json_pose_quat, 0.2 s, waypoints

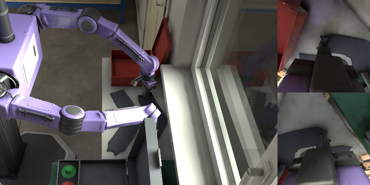R 645 -157 33, 0 0 -100, -45 -89 0, 3. L 635 140 35, 0 0 -100, 52 -86 0, 4. Base. Camera 568 -1078 1384, 2 67 -74, 100 5 7
{"right": {"position": [0.645, -0.157, 0.033], "rotation": [0.002, -0.973, 0.232, 0.000], "gripper": 0.003}, "left": {"position": [0.635, 0.140, 0.035], "rotation": [0.002, -0.964, -0.267, 0.000], "gripper": 0.004}, "base": [0.000, 0.000, 0.000]}

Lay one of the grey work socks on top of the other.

{"right": {"position": [0.643, -0.157, 0.037], "rotation": [-0.001, -0.973, 0.230, -0.001], "gripper": 0.000}, "left": {"position": [0.633, 0.140, 0.039], "rotation": [0.001, -0.964, -0.265, -0.002], "gripper": 0.001}, "base": [0.000, 0.000, -0.001]}
